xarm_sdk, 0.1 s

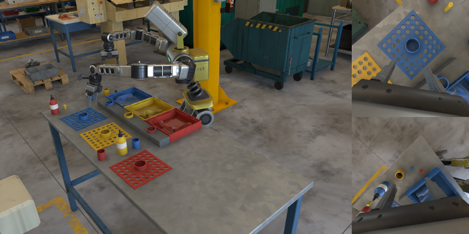R 473 -232 191, 0 0 -100, -100 3 0, 75. L 603 127 120, 28 -9 -96, -39 -92 -3, 76. Base. Camera 411 1885 904, -15 -87 -47, -98 19 -4
right.set_servo_cartesian([473.2, -231.6, 190.7, 179.7, 0.0, -91.5])
right.set_gripper_position(578)
left.set_servo_cartesian([602.7, 126.9, 120.0, -178.2, -17.1, -23.5])
left.set_gripper_position(583)
base.move(0.0, 0.0, 0.0)

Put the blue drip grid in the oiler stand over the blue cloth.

right.set_servo_cartesian([473.6, -231.8, 190.3, 179.7, 0.0, -91.5])
left.set_servo_cartesian([627.6, 115.0, 102.8, -179.4, -19.5, -14.7])
base.move(0.1, 0.1, 0.0)
